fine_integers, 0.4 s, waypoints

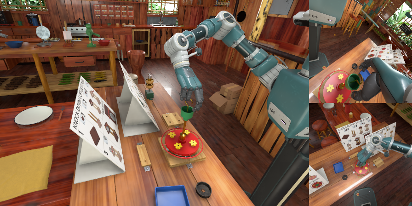R 471 24 267, 0 1 -100, -53 85 1, 69, tips 13 4 124, 24 88 126, 7 88 126, -10 42 58, -22 41 53. Base. Camera 587 576 593, 3 -85 -52, -100 -6 4
47077,2432,26701,-8654,30199,186,6912,1314,366,12436,2370,8800,12590,654,8755,12572,-1010,4165,5804,-2219,4096,5264,0,0,0

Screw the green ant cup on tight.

42042,110,32336,-8280,28859,421,8023,1445,-66,12435,2337,9442,12580,653,9452,12561,-1006,4100,6385,-2156,3994,5743,-4,-5,-3
